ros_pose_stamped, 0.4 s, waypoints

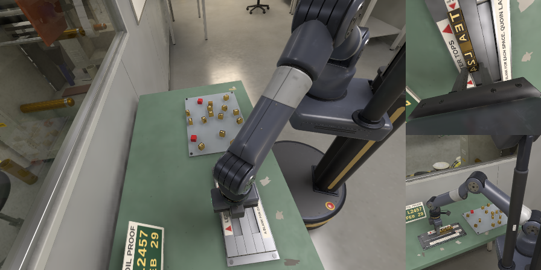R 306 536 26, -1 -1 -100, -91 -40 1, 29. Base. Camera 280 733 594, 27 -60 -75, -95 -30 -10
pose: {position: {x: 0.3058, y: 0.5360, z: 0.0263}, orientation: {x: 0.838, y: -0.546, z: -0.004, w: 0.006}}
gripper: {position: 0.0288}
base: {forward: 0.0000, left: 0.0000, turn_left: 0.000}

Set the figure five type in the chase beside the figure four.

pose: {position: {x: 0.3056, y: 0.5361, z: 0.0332}, orientation: {x: 0.838, y: -0.545, z: -0.004, w: 0.006}}
gripper: {position: 0.0350}
base: {forward: 0.0000, left: -0.0001, turn_left: 0.000}
